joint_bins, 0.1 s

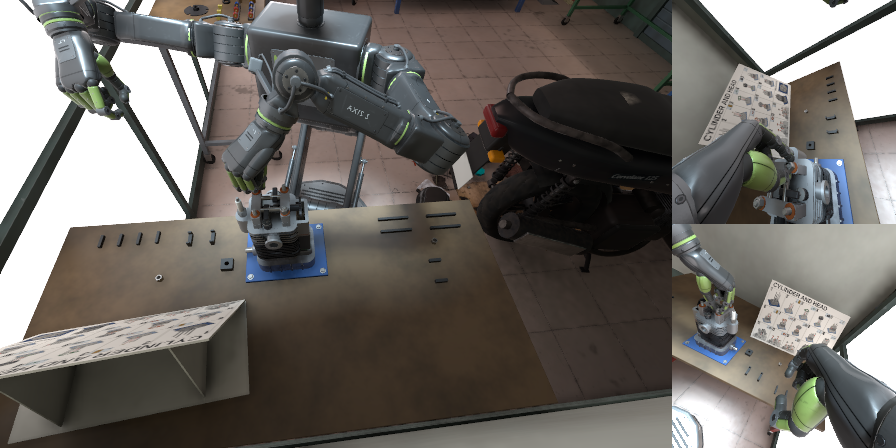R joints 116 72 -76 107 110 -84 27, 406 -269 1095, -9 24 -97, 94 35 0, 15, tips 17 26 107, 17 68 108, 7 43 74, -10 40 66, -21 39 59. L joints 95 26 -64 101 79 -87 34, 469 11 1031, 0 1 -100, -76 65 1, 0, tips 8 -36 125, 23 -54 126, 7 -45 70, -10 -42 62, -22 -40 56. Torso joints 298. Base. Camera 822 246 1498, -54 -10 -83, -24 97 3

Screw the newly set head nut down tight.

128 128 128 128 128 128 128 42 128 128 128 128 128 128 128 128 128 128 128 128 128 128 128 128 128 128 128 128 128 128 0 124 135 130 131 122 130 128 128 128 128 128 128 128 128 128 128 128 128 128
